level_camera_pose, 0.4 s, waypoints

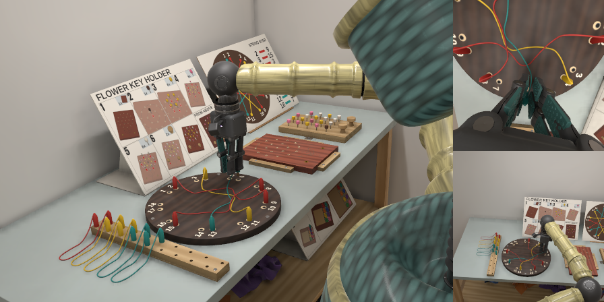R -22 549 1212, 1 100 -1, -70 1 71, 11. Camera 618, -3 39 92, 100 6 0
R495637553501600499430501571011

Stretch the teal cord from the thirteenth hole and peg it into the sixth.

R495643553501600499430501571000
